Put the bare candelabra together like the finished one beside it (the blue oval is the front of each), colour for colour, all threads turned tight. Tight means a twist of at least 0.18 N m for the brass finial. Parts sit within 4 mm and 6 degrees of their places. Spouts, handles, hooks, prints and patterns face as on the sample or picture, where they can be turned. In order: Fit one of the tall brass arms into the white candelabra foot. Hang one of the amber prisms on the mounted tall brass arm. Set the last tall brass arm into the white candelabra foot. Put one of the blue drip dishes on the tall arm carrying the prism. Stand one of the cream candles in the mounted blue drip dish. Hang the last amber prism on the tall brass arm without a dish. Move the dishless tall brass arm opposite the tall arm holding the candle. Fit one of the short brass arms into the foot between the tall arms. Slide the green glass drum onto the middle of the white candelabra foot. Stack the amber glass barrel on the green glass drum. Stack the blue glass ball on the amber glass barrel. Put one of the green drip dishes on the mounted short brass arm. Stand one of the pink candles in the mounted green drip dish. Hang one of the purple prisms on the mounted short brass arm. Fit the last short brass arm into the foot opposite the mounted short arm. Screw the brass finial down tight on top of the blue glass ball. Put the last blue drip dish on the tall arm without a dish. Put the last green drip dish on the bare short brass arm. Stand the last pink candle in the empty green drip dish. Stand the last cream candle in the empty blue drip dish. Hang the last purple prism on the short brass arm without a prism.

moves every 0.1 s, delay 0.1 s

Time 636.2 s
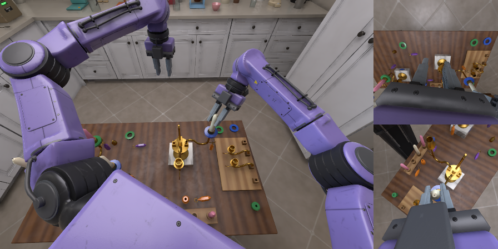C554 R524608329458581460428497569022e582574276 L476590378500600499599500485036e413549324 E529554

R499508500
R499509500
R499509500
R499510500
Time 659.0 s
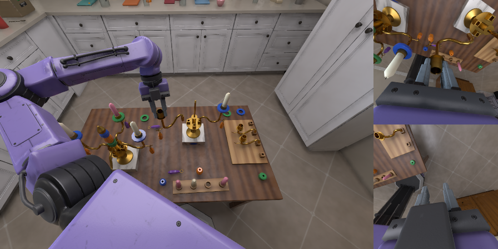C554 R635588294500600500600500491035e629564216 L473609340507595471598499519027e396559314 E529554

L496508548501535501500
L505510549501534501500e539487527
L514512540501528501500e539493526
L518513528501521501500
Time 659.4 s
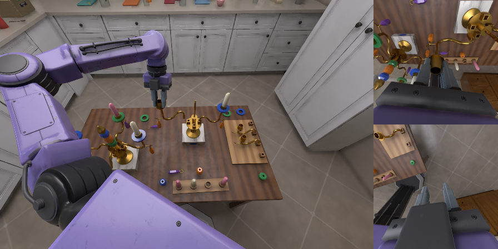C554 R635588294500600500600500491035e629564216 L472612355494596471598500479027e405554321 E529554

L515510514501513500500
hold
hold
hold
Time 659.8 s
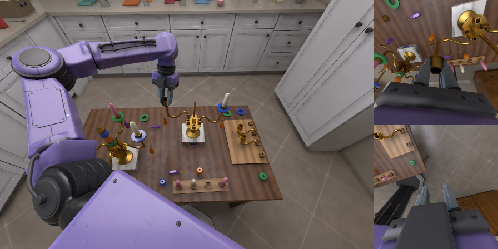C554 R635588294500600500600500491035e628564216 L476615361489596473593500464027e414553326 E529554

L500499500
hold
hold
L500500500500499500500
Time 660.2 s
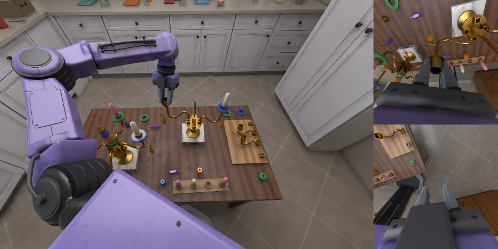C554 R635588294500600500600500491035e628564216 L476615361489596473593500464027e414553326 E529554

L500502500
L500504500500499500500
L500505500500499500500
L500506500
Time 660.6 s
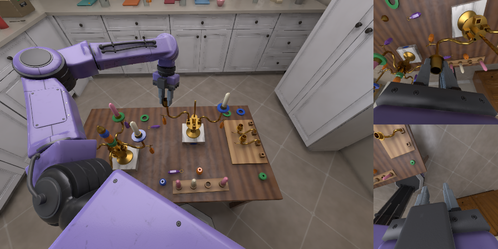C554 R635588294500600500600500491035e629564216 L476616361489596473594500465027e415553327 E529554

L500506500
L500506499
L500506499
L500507500
